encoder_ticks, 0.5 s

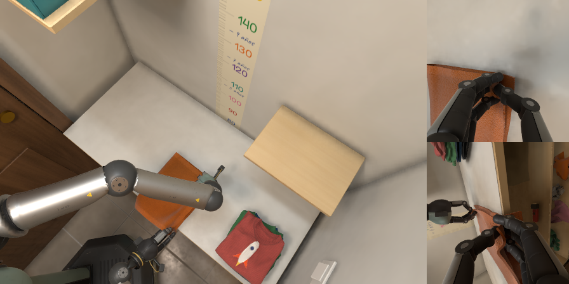R joints 63 4 -125 96 26 -59 -99, 470 202 28, 68 53 -50, -41 -28 -87, 0, tips 0 -3 142, 23 1 144, 0 14 148, -23 2 143. L joints 88 19 -129 50 -70 7 -103, 650 372 31, -2 35 -94, 67 -69 -27, 0, tips 0 2 142, 23 0 144, 0 -14 149, -23 -1 144. Torso joints 744. Base. Camera 629 123 1176, 6 35 -94, 99 -15 1
2768,2088,625,3140,2344,1382,922,0,0,-3,142,23,1,144,0,14,148,-23,2,143,3054,2267,578,2611,1252,2127,875,0,0,2,142,23,0,144,0,-14,149,-23,-1,144,744,0,0,2048

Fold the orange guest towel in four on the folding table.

2769,2091,622,3141,2347,1383,922,9,0,-17,145,23,13,146,0,12,146,-23,13,146,3048,2251,575,2585,1252,2137,868,7,0,17,146,23,-14,147,0,-11,146,-23,-13,147,744,0,0,2048
